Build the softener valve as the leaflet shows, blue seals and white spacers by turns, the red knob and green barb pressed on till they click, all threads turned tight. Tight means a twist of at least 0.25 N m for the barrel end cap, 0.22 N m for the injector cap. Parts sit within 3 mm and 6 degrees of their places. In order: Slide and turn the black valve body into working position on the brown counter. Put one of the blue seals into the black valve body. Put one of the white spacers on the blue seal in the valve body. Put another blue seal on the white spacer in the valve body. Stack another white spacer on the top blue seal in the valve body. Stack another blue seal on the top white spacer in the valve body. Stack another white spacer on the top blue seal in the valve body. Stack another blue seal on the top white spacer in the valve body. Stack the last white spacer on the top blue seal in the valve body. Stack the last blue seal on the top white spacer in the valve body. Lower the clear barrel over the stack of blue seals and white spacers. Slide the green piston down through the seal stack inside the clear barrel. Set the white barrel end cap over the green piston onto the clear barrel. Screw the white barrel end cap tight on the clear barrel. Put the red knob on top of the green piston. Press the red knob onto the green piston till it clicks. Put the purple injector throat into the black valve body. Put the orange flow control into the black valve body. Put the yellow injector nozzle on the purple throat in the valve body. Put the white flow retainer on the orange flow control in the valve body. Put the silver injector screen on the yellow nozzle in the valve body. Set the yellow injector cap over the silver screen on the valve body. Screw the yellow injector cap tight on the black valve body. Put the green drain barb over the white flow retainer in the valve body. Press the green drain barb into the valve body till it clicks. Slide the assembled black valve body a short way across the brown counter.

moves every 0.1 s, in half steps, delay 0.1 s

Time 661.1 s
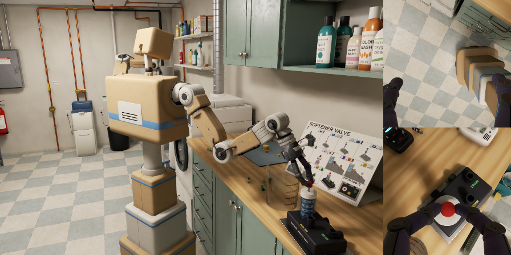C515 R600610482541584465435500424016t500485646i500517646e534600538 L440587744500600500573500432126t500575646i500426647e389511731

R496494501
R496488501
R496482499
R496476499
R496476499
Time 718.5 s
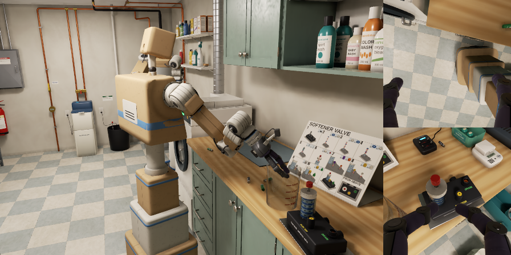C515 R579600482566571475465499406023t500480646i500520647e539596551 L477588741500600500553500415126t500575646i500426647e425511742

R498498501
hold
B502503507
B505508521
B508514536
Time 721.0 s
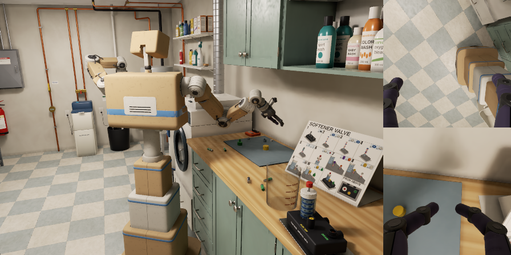C515 R624600657565571528540500408023t500480646i500520647e548597675 L371588774500600500597500475126t500575646i500426647e335511739

B527517571
B524515564
B521513554
B516510541
B511507528
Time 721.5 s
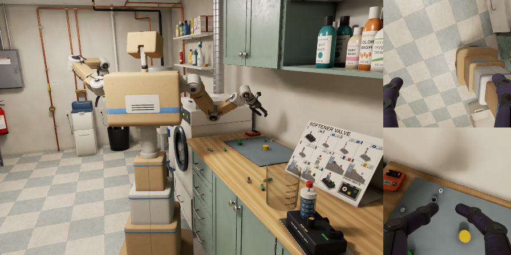C515 R614600714557571542560499420023t500480646i500520647e535597716 L341588769500600500600500498126t500575646i500426647e313511726

B505503512
hold
hold
hold
hold
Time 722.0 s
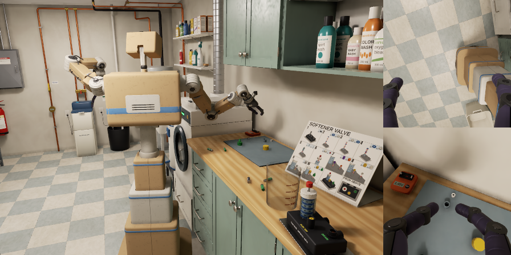C515 R612600722555571544563500422023t500480646i500520647e532596724 L337587768500600500600500502126t500575646i500426647e309511723

hold
hold
hold
R509508502499504502500
R519522508497508503500
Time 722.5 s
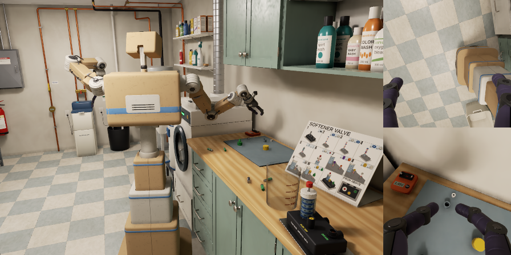C515 R612600722555571544562500422023t500480646i500520647e532597724 L337588768500600500600500501126t500575646i500426647e309511723

R533542514495512505500
R547558521496516507500
R556568525494520510500
R558574526494522510500
R557576527494522510500
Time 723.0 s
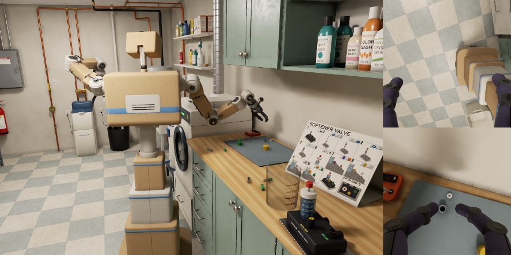C515 R623615728555577532551500414023t500480646i500520647e532604711 L337588768500600500600500501126t500575646i500426647e309511723

R554576525496520509500
R551576522496520509500
R544572519498518509500
R530554513499512504500
R518534506499506502500
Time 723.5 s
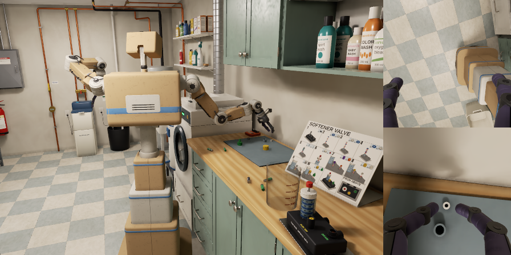C515 R636636734551584520535500406023t500480646i500520647e543601701 L338588768500600500600500502126t500575646i500426647e309511723

R506514500
hold
R498496499
hold
R499498498
R498506499
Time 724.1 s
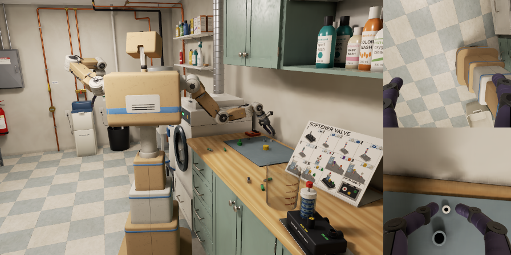C515 R638639734551584518534500406023t500480646i500520647e545599701 L337588768500600500600500501126t500575646i500426647e309511723

R498514501
R498528501502502499500
R500536500
R498538499
R498528499
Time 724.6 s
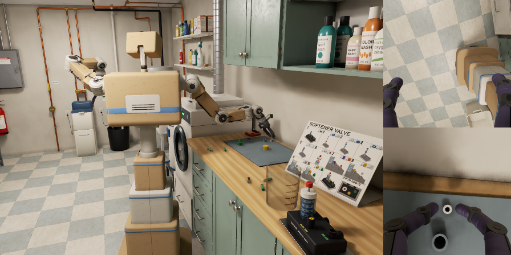C515 R638646735551584518533500406023t500480646i500520647e544600702 L337588768500600500600500501126t500575646i500426647e309511723

R498518499
R499508498
hold
hold
hold
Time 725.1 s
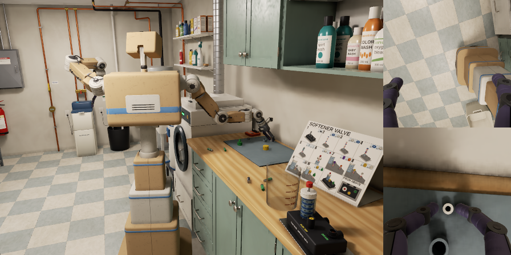C515 R638651735552584518533500406023t500480646i500520646e544600702 L337588768500600500600500501126t500575646i500426647e309511723

hold
hold
R498498499
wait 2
Rt500505500i500495500
hold
R498498499t500505500
Rt500506500i500495500
Rt500506500i500495500
Rt500506499i500495500
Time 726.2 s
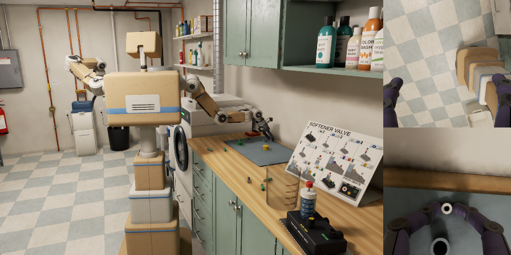C515 R638650735552584518533500406015t500483647i500515647e544600702 L337588768500600500600500501126t500575646i500426647e309511723

Rt500504498i500496498
Rt500507497i500492496
Rt500510496i500487494
Rt500510496
R499496496t500511496
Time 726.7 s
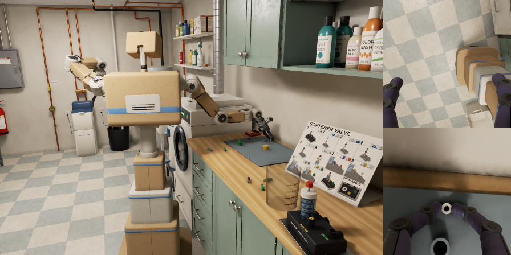C515 R638650735552584519533501406011t500485647i500513646e544600702 L337588768500600500600500501126t500575646i500426647e309511723

R499492496t500510496
R499482496t500508497i500490496
R495474497t500505498i500493498
R493468496499500498500i500494498
R490462494501500498500
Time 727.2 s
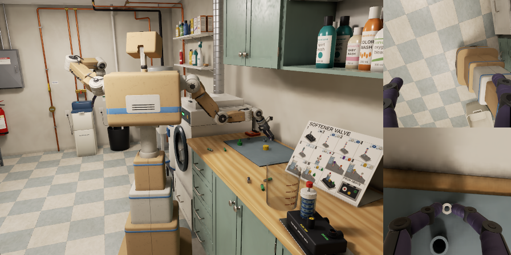C515 R638648735552584518533500406011t500486646i500513646e543600702 L338588768500600500600500501126t500575646i500426647e309511723

R485452489501500496500
R478438485502500493500t500504498
R468422481504500491500t500505498i500493497
R461408477504500491500t500506498i500491497
R456402474503500489500i500490496
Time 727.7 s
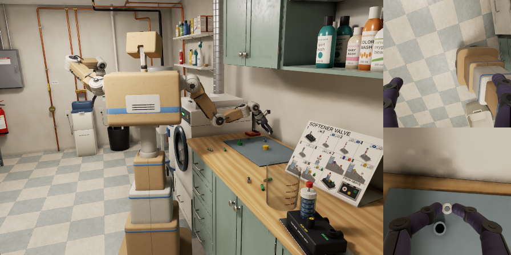C515 R633634732556580520533500406012t500485646i500514647e538604700 L338588768500600500600500501126t500575646i500426647e310511723

R456400472503502489500t500508497i500489496
R456400474505502488500i500488495
R456404474505500488500t500509496i500486494e494504491
R463420477504500491500e497502497
R475444482502500493500e503500497
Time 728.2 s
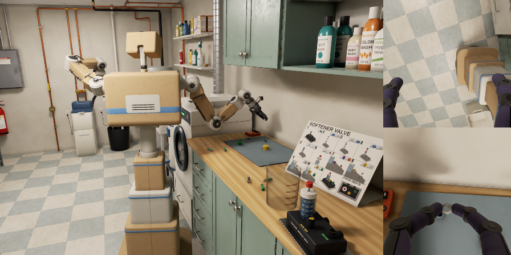C515 R622608726565573523533500405011t500486646i500513646e534607696 L337588768500600500600500501126t500575646i500426647e310511723

R487466489t500509497e505498497
R497484495t500507498i500489496e504498499
R499494496t500505499i500492498e502498499
Rt500504499i500494498e501500498
hold
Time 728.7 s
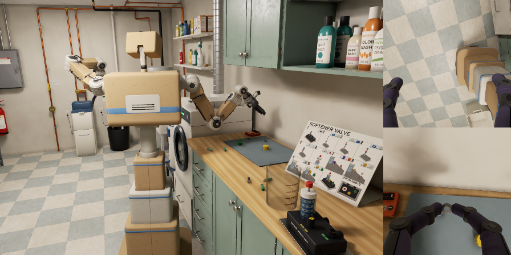C515 R618600724567571523533500405011t500486646i500513646e534607696 L337588768500600500600500501126t500575646i500426647e310511723

hold
B499499497
B495497487
B489494472
B483491457
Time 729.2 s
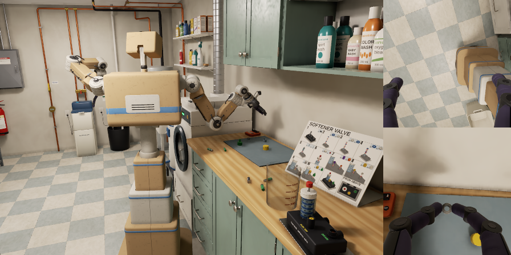C515 R620600718567571521530500405012t500485647i500514647e535607693 L340588770500600500600500499126t500575646i500426647e311511724

B478489445
B473487435
B471486429
B470485426
B470485427
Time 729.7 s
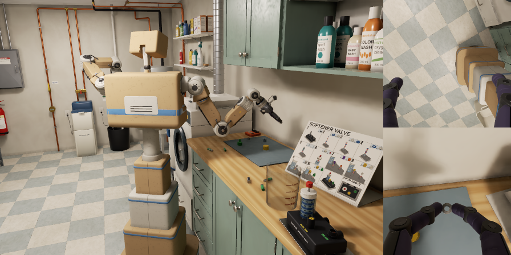C515 R630601661570571506508500400012t500485647i500514647e541607659 L369587773500600500597500477126t500575646i500426647e328511736

B471486428
B474487435
B478489446
B483491459
B489495473
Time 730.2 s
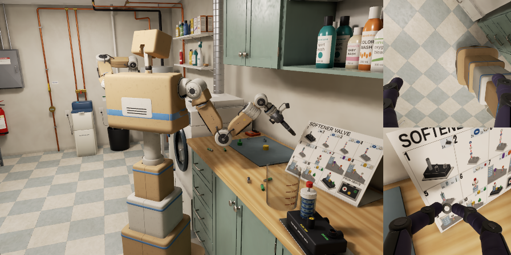C515 R627601601570571490485501401012t500485647i500514647e540607618 L399587771500600500589500455126t500575646i500426647e352511745

R497496503498502499500 B495497487
B498497491
R498496501 B496493482
B492487467
B488482452
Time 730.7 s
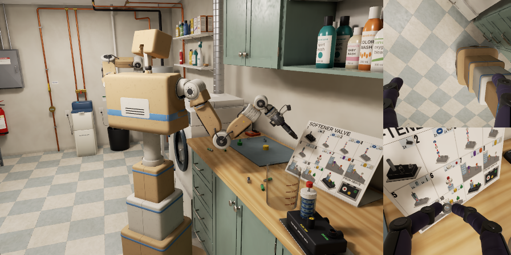C515 R624600585569570483477499403012t500485647i500514647e538607605 L409588771500600499586500449126t500575646i500426647e360511746

B485478442
B483474432
B481473427
B481473426
B481472426
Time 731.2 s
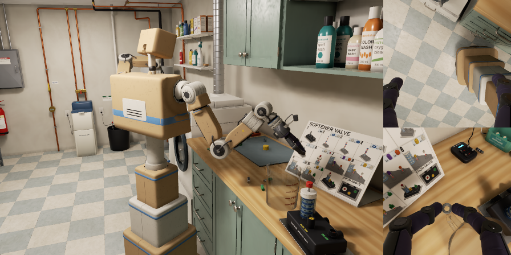C515 R611601529563571468455500411012t500485647i500514647e532607572 L445588759500600500572500430126t500575646i500426647e389511748

B483474432
B485477440
B488482452
R497494503500500500500 B491487465
B495493480
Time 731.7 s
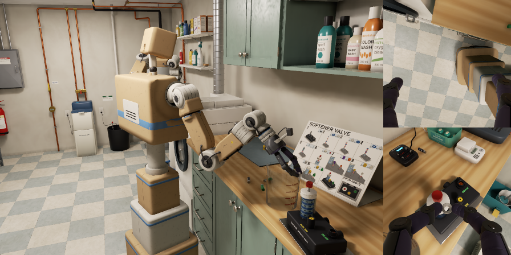C515 R588601481555571455437500422012t500485647i500514647e519607539 L475587742500600500555500416126t500575646i500426647e421511743

hold
hold
hold
hold
hold
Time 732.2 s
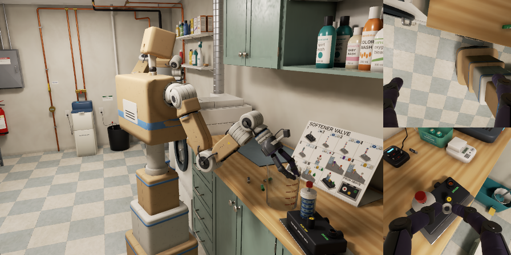C515 R584600477554571454435500424012t500485647i500514647e516607534 L478588741500600500553500415126t500575646i500426647e425511742

R505504488502500501500
R517510477503502503500
R531520459506504507500
R543530443509504510500t500505498i500492497
R551542433511504512500
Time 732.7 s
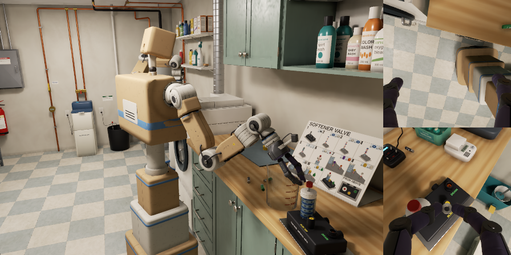C515 R590604471550574456434500425012t500485647i500514647e519605531 L478588741500600500553500415126t500575646i500426647e425511742

R550550437509502510500t500506498i500491497
R546562447509500510500t500507497i500490496
R538572457508500508500i500488495
R528576472506498507500t500508497i500487495
R519572487503496503500t500509496i500486494
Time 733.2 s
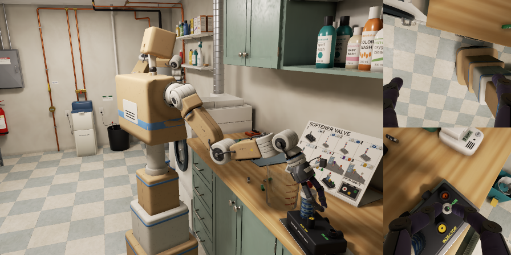C515 R602621457542583463433500426011t500486646i500513646e530594523 L478588741500600500553500415126t500575646i500426647e425511742

R510552497502496501500
R502532501
R498514501t500507497i500488495
Rt500505498i500492497
Rt500504499i500494498
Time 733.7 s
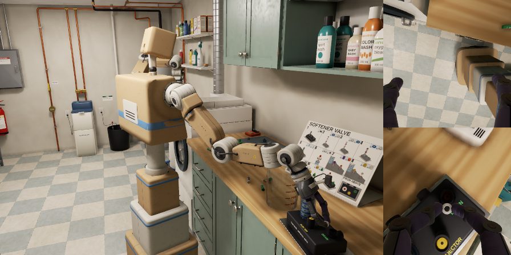C515 R604632456541584465435500424011t500486646i500513646e531592523 L478588741500600500553500415126t500575646i500426647e425511742

hold
hold
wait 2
R496494499
hold
hold
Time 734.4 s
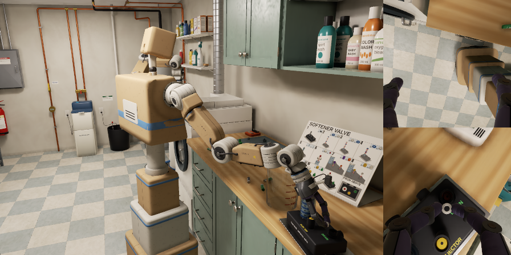C515 R604632455541584465435500424012t500485647i500513646e531592523 L478588741500600500553500415126t500575646i500426647e425511742

hold
R501498498
R508498492
R515498488
R517500485
R512502489
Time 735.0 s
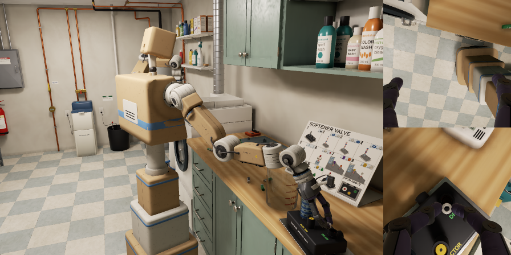C515 R606632454541584465435500424012t500485647i500513646e533590521 L478588741500600500553500415126t500575646i500426647e425511742

R505502495
R501502498
R498506501
R498504501
R498504501
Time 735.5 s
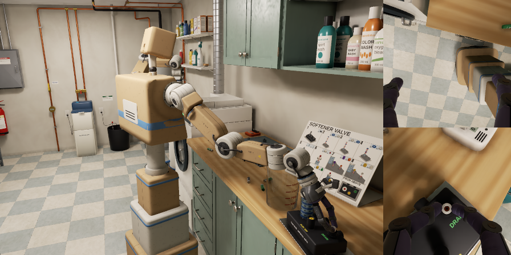C515 R609634452541584465435500424012t500485647i500513646e535586519 L478588741500600500553500415126t500575646i500426647e425511742

hold
hold
R496498501500498500500t500504499i500495498
Rt500501499i500498499
Rt500499500i500501500
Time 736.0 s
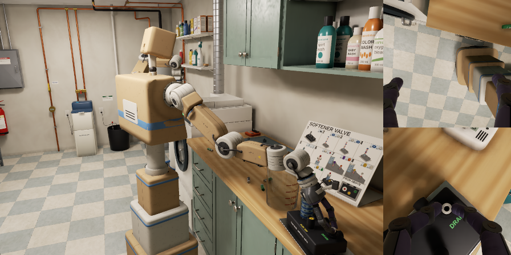C515 R609635452542584465435500424012t500485647i500513646e535586519 L478588741500600500553500415126t500575646i500426647e425511742

R498494501t500497500i500503500
R496488501t500495500i500505500
R495480503t500494500i500506500
R490462511t500497499
R486442518i500502500
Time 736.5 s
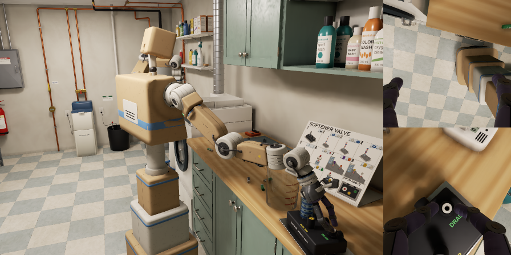C515 R608633452542584465435500424023t500479647i500519646e535587520 L478588741500600500553500415126t500575646i500426647e425511742

R478424528
R473418538t500501500
R466412544
R465416546
R465420546
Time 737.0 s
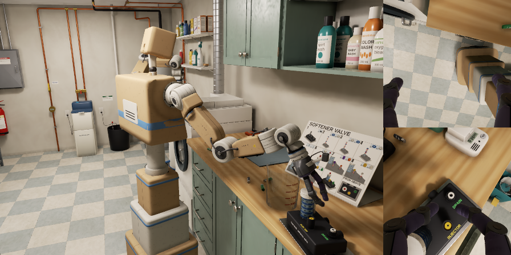C515 R602613461542584465435500424024t500480646i500520646e532592523 L478588741500600500553500415126t500575646i500426647e425511742

R466430546
R474446534
R481462523
R488478511
hold
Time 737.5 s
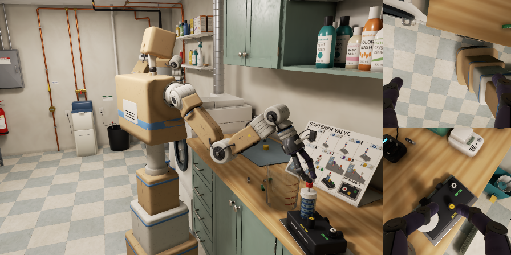C515 R596599470542584465435500424024t500480646i500520646e530593522 L478588741500600500553500415126t500575646i500426647e425511742

hold
R498496501
hold
B501503504
B504508513
B506514523
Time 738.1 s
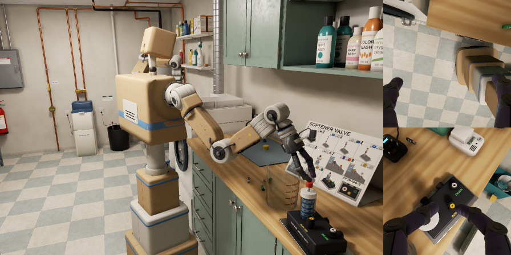C515 R596599471542584465436500423024t500480646i500520646e530593523 L477587741500600500553500415126t500575646i500426647e424511742

B509521533
B511527542
B513532549
B515537558
B516541563
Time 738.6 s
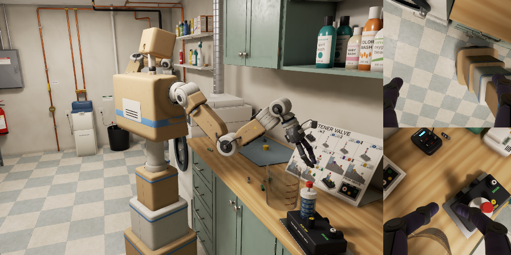C515 R611599505546584471446500416024t500480646i500520646e539593547 L458588757500600500564500423126t500575646i500426647e405511751

B517545570
B518549577
B519550579
B520554583
B520554583
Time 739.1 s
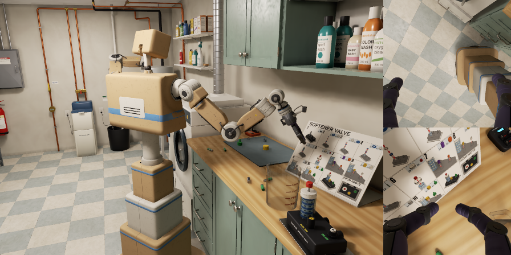C515 R628599576552584484470500405024t500480646i500520646e547593598 L414588779500600500582500442126t500575646i500426647e365511759

B519553582
B519552580
B519552581
B518550577
B517546572
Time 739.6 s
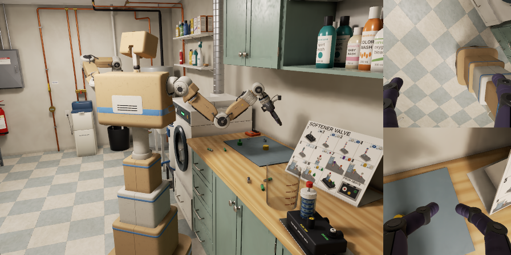C515 R623599660554584500500500400024t500480646i500520646e539593657 L358587790500600500595500469126t500575646i500426647e317511756

B517543567
L499498496 B515539562
B513534552
B512529546
B510523537
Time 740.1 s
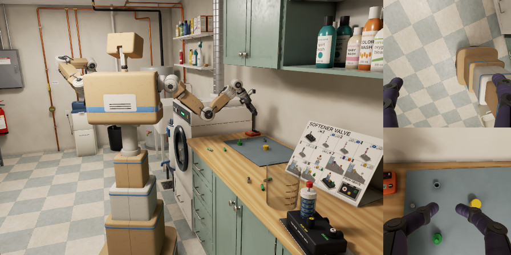C515 R601599722553584513523500403024t500480646i500520646e521593699 L313588786500600500600500492126t500575646i500426647e281511744

B507517526
B504511517
hold
hold
hold
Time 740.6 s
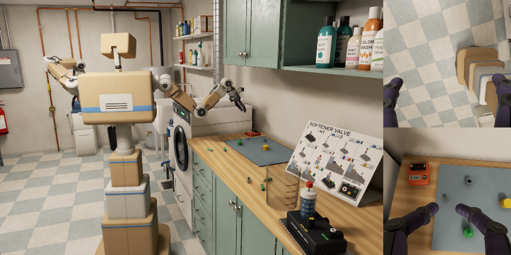C515 R589598744552584518532500405024t500480646i500520646e511593714 L296588782500600500600500501126t500575646i500426647e269511737

hold
hold
hold
hold
hold
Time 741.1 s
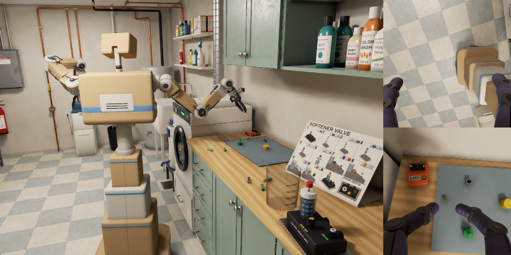C515 R590599744551584518532500405024t500480646i500520646e512593714 L297588782500600500600500501126t500575646i500426647e269511737

hold
hold
R502512499
R507530504
R517558508
R523580510
